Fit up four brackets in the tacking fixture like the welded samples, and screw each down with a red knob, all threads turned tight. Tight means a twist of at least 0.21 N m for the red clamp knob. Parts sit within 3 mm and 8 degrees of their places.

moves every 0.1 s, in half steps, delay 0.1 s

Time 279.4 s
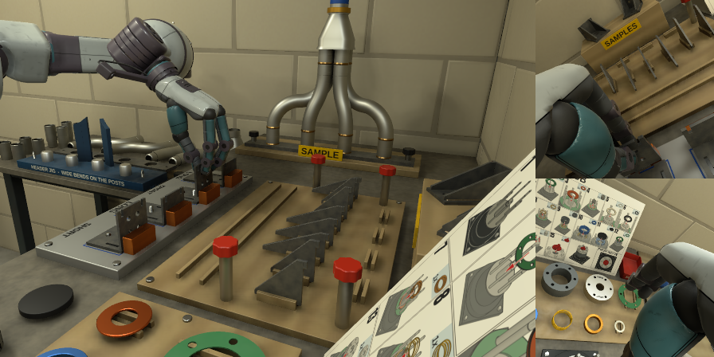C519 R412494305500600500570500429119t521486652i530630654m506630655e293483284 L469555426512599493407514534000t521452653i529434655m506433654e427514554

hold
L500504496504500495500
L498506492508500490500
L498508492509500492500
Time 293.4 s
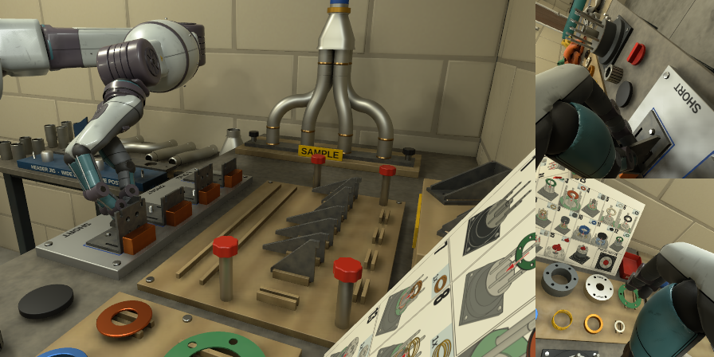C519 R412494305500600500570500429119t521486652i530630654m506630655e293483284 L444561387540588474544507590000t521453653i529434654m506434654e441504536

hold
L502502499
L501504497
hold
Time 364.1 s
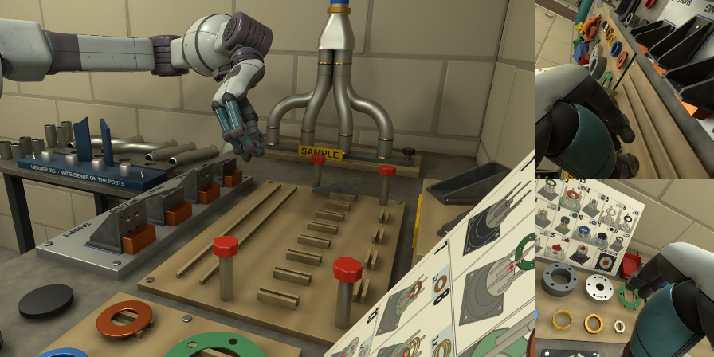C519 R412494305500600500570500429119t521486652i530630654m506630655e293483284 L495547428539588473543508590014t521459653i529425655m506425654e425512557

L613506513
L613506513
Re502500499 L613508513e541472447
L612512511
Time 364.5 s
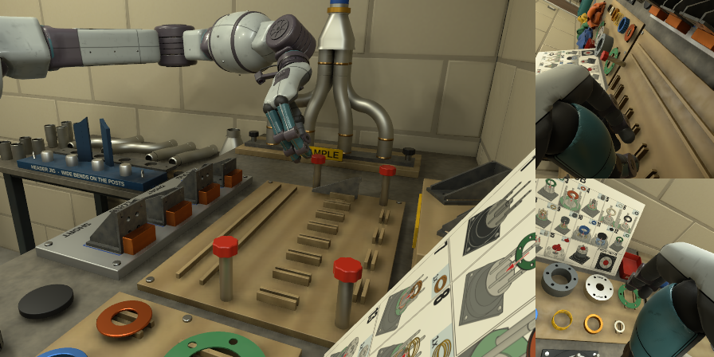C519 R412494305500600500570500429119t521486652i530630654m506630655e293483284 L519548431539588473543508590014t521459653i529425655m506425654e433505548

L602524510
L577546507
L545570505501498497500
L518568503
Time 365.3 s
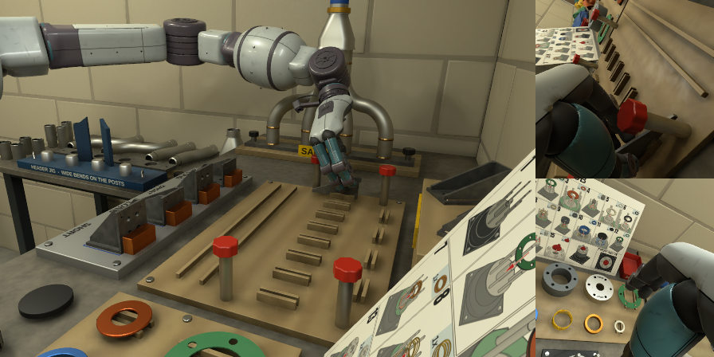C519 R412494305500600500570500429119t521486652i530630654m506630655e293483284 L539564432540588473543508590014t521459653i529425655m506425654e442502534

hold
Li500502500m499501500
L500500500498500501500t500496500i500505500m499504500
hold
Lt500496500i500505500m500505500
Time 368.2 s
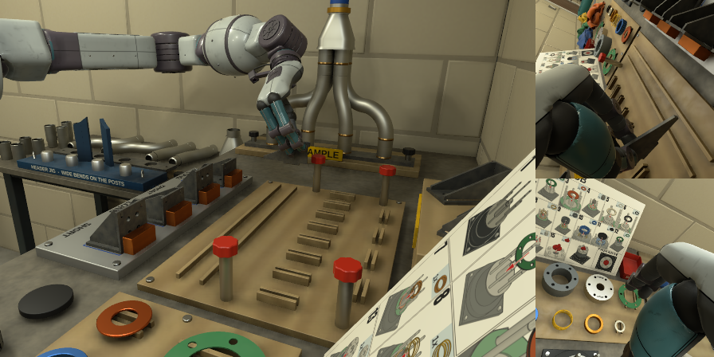C519 R412494305500600500570500429119t521486652i530630654m506630655e293483284 L510548438541587473542508590000t522452652i531434654m505433654e426511555

L391494529e434544557
L391494529499500503500e436548548
L393494528e435546544
L393500528e431542544
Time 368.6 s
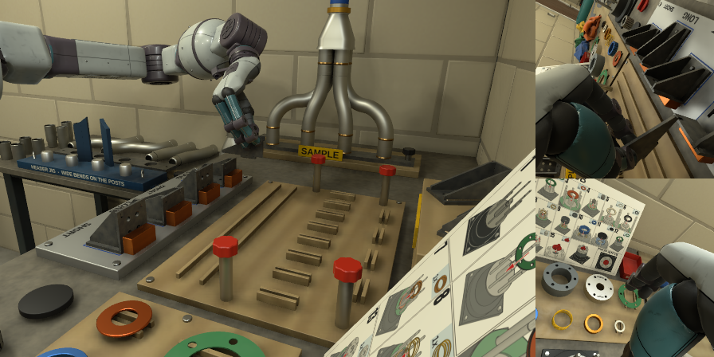C519 R412494305500600500570500429119t521486652i530630654m506630655e293483284 L488546443541587473542509590000t522452652i531434654m505433654e413521567

L401508525e436536537
L433534517
L473560505
L501564497
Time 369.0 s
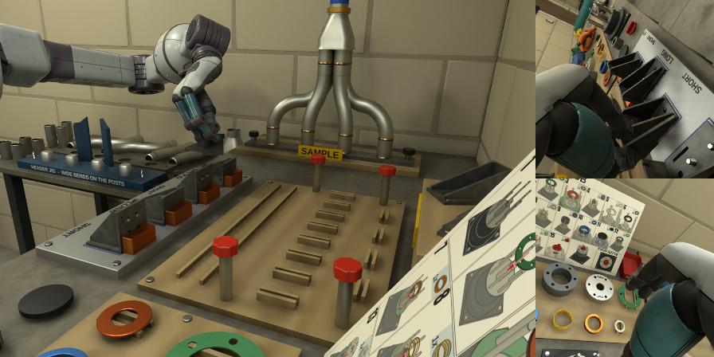C519 R412494305500600500570500429119t521486652i530630654m506630655e293483284 L469548448541587473541509591000t522452652i531434654m505433654e400528574

L511550495
L508526498
hold
hold
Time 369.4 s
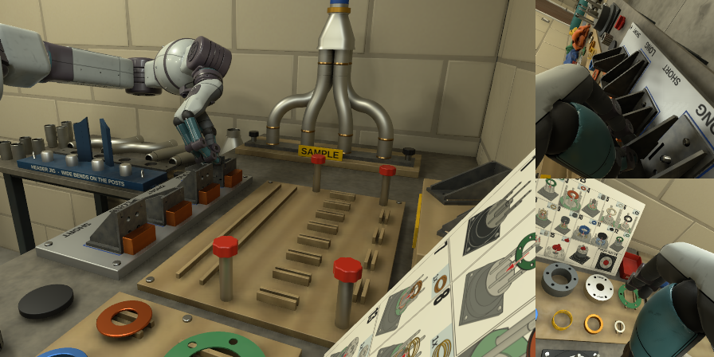C519 R413494305500600500570500429119t521486652i530630654m506630655e293483284 L470559447540588473542509590000t522452652i531434654m505433654e399529575

hold
L503502501
L503504501
L503506501
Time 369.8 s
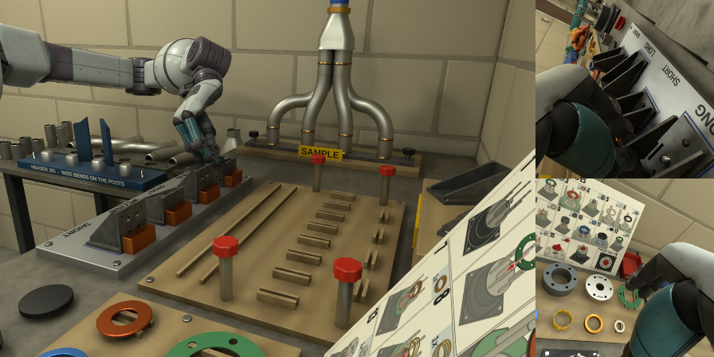C519 R412494305500600500570500429119t521486652i530630654m506630655e293483284 L470559448540588473542509590000t522452652i531434654m505433654e399529575

L502508499
L501506497
L498502497
L498502497
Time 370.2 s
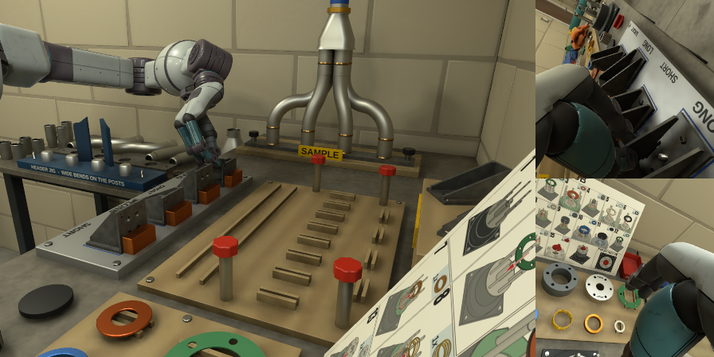C519 R412494305500600500570500429119t521486652i530630654m506630655e293483284 L471560447540588473542509590000t522452652i531434654m505433654e399529575

L500502500
L501502502
L502504503
hold
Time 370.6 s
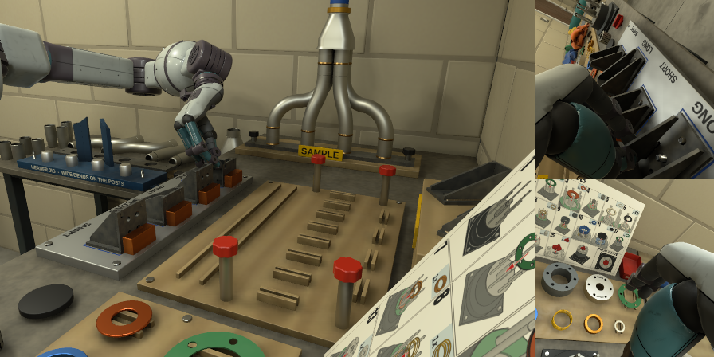C519 R412494305500600500570500429119t521486652i530630654m506630655e293483284 L470561447540588473542509590000t522452652i531434654m505433654e399529575

L502502499t503478492i498517493m501508497
L501502497
hold
L500504500
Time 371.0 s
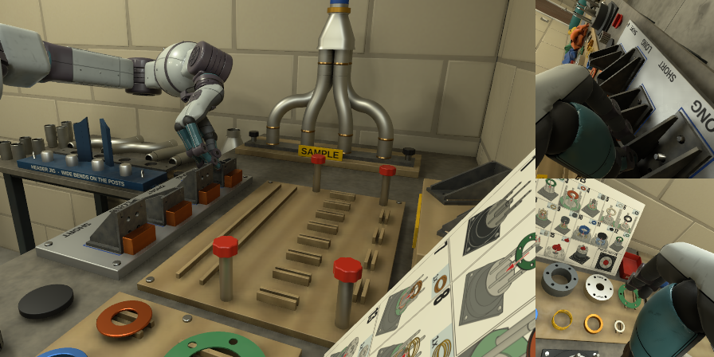C519 R412494305500600500570500429119t521486652i530630654m506630655e293483284 L471562447540588473542509590000t522452653i530434655m506433654e399529574

L501506502
L501506502
hold
hold
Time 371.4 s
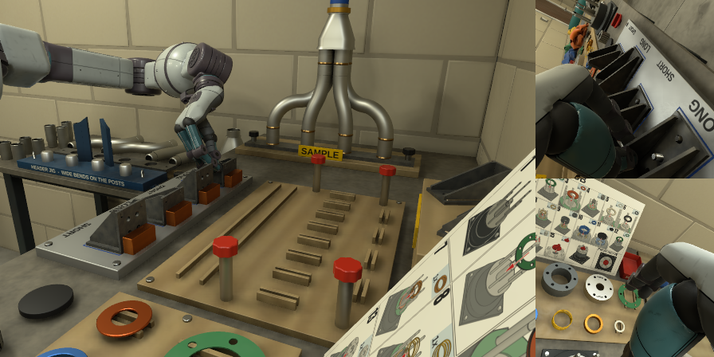C519 R412494305500600500570500429119t521486652i530630654m506630655e293483284 L471562447540588473542509590000t522452653i529434655m506433654e399530575

hold
Lt502489496i500508497m500504498
Lt500501500i500501500m500501500
Li500499500m500499500
hold
Lt500500499i500499500m500499500
Lt500501500m500499500
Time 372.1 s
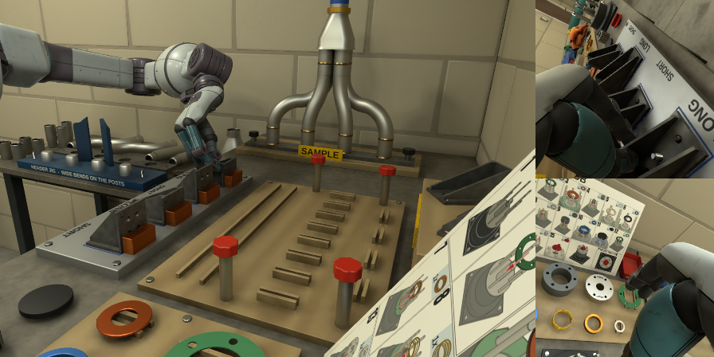C519 R412494305500600500570500429119t521486652i530630654m506630655e293483284 L471562447540588473542509590002t522454653i530431655m506431655e399530575

Lt500505500i500495499m500495499
Lt500506500i500491499m500492499
Lt500504500i500493499m500494500
Li500497501m500498501
L500492500
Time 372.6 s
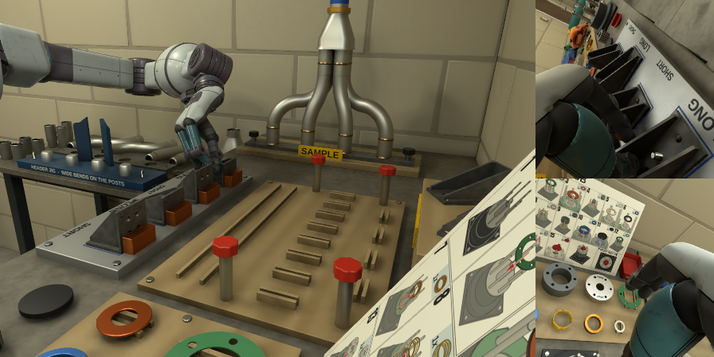C519 R412494305500600500570500429119t521486652i530630654m506630655e293483284 L471563447540588473542509590015t522459653i530424654m506424654e399530575

L500474500i500501500e503490501
L500450500
L499428498
L499424498
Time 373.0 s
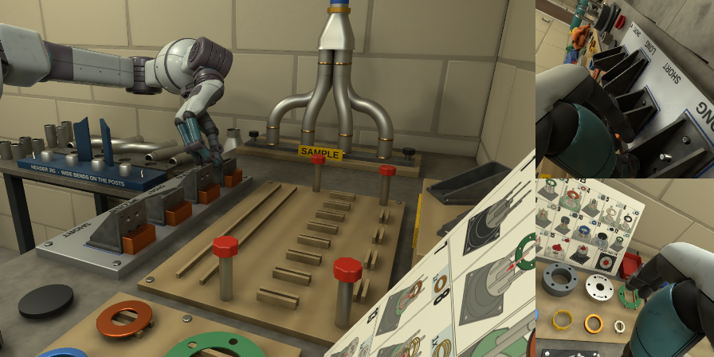C519 R412494305500600500570500429119t521486652i530630654m506630655e293483284 L471557447540588473542509590015t522459653i530425655m506425655e400528574

L500434500
L500458500
L502480499
hold
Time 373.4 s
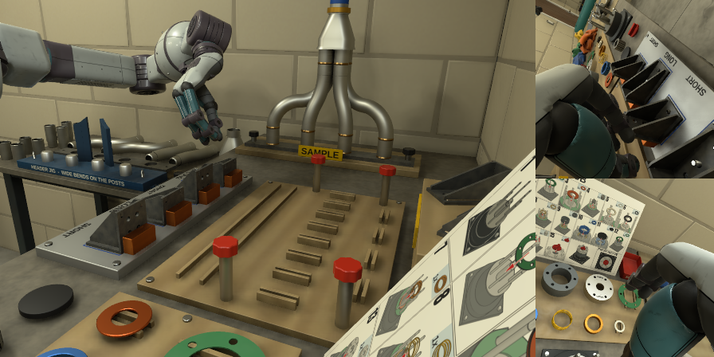C519 R412494305500600500570500429119t521486652i530630654m506630655e293483284 L470544447540588473542509590015t522459653i530424654m506425655e402528573

hold
hold
Lt500501501i500498501
Lt499513503i501484504m500491502
Lt499530503i502465503m501475503
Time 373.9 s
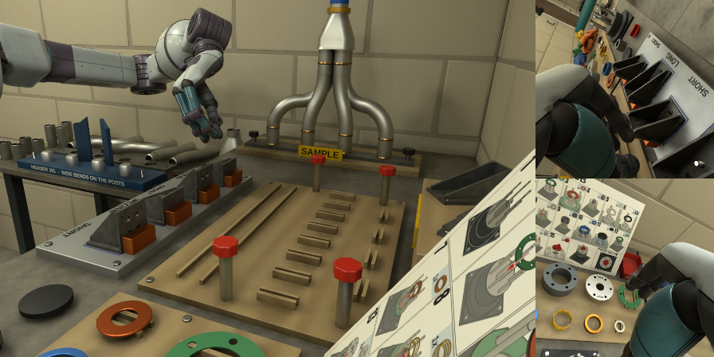C519 R412494305500600500570500429119t521486652i530630654m506630655e293483284 L471544447540588473542509590017t522461653i530423655m506424655e403528573

Lt500545500i503461500m502458502
Lt501537497i503464495m503458498
Lt501526496m502471497
Lt500512497i501489497m501486497
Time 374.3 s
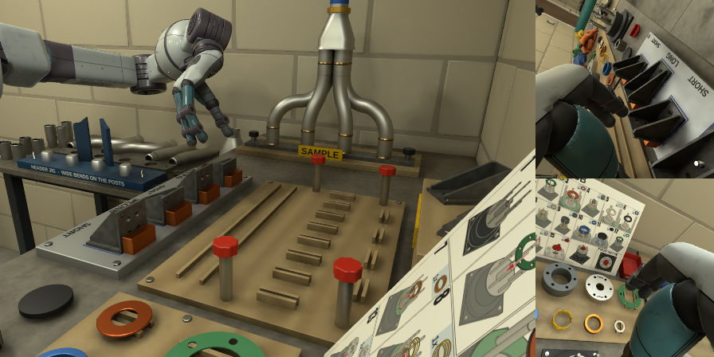C519 R412494305500600500570500429119t521486652i530630654m506630655e293483284 L471544447540588473542509590108t521505654i533377655m508379656e403528573

Lm501495499
hold
hold
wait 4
L505500474500488504500t500492502i500507502m500503500
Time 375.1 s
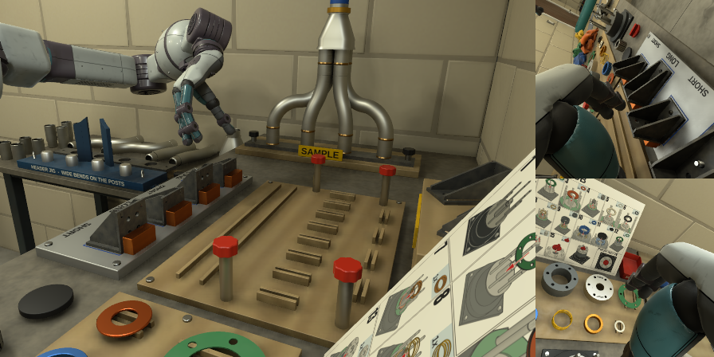C519 R412494305500600500570500429119t521486652i530630654m506630655e293483284 L471544447540588473542509590119t521514652i534370653m509370655e403528573

L510500443499476510500t500488502i500510502m500506500
L514500412499466514500t500486501i500512501m500509500
L517500396498460515500t500488500i500511500m500510500
L518500386498458515500t500490500i500509499m500511500
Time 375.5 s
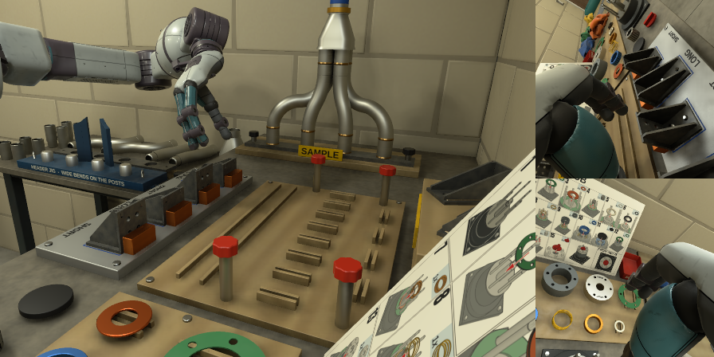C519 R412494305500600500570500429119t521486652i530630654m506630655e293483284 L472544438537590478528512595103t521502654i533381655m509376655e410523569

L516500387498456515500t500491500i500509500m500511500
L519500388498456515500t500490500i500509500m500511500
L519500388498456515500t500489500i500510500m500511500
L519500388497456514500t500490500i500510500m500511500
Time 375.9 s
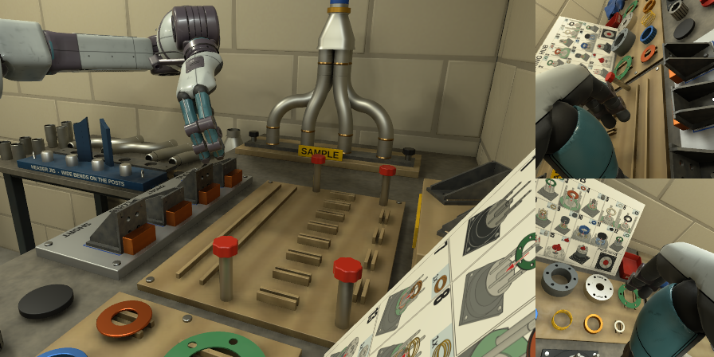C519 R412494305500600500570500429119t521486652i530630654m506630655e293483284 L476544416531594488496514599078t521490653i533393655m509390655e426510555

L519498388497456514500t500491500i500511500m500511500e575446396
L519498388497456514500t500492500i500510500m500511500
L519502388496456516500t500499500i500505500m500505500
L520500387498456515500t500498500i500503500m500505500
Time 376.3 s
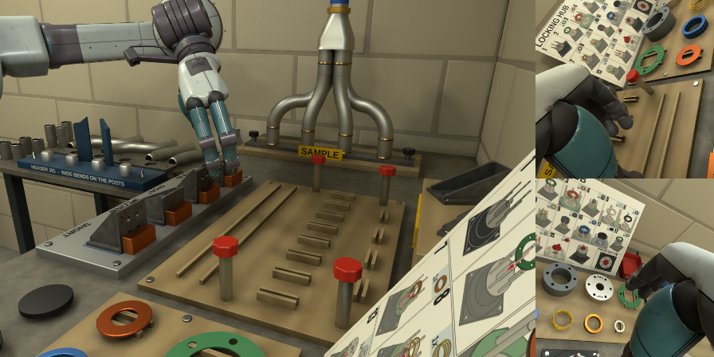C519 R412494305500600500570500429119t521486652i530630654m506630655e293483284 L479545394522597495465512593052t521478654i533406655m509404655e442498534

L521500389498456515500t500501500m500501500
L519498388497454514500t500495499i500504499m500503499e542460365
L520500390497454514500t500499500i500501500m500502500e534468367
L520502390498456515500t500498500i500501500e526470362
